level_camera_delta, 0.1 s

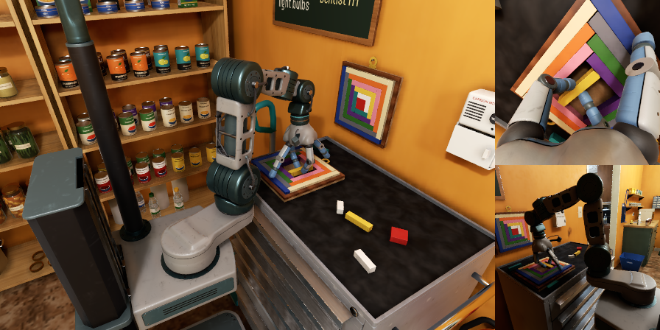R 169 573 883, 7 99 -10, -48 12 87, 14, tips 0 -17 157, 115 0 146, 0 16 157, -115 0 145. Base. Camera 1567, -1 54 84, 100 2 0

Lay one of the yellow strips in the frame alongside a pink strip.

R501503499499500501486t500502499i500500500m500495498r500500500 B500500500
